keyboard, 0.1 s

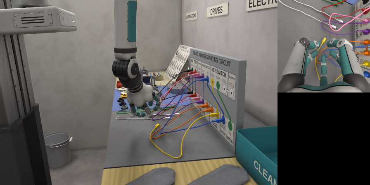R 19 313 926, 28 78 56, 75 19 -63, 38, tips 0 -27 146, 26 -8 146, 16 21 147, -16 21 146, -25 -8 146. Base. Camera 416, -2 25 97, 100 6 0

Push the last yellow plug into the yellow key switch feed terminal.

> a2 f15 w2 q1
